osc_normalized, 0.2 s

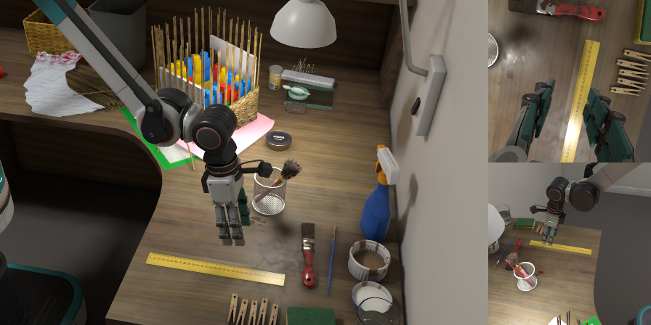R 777 -85 856, 19 -2 -98, -3 -100 1, 52. Camera 905 -893 1661, -11 78 -61, 98 17 4

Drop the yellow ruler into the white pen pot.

[-0.009, -0.131, -0.121, 0.013, 0.171, 0.028, 0.13]
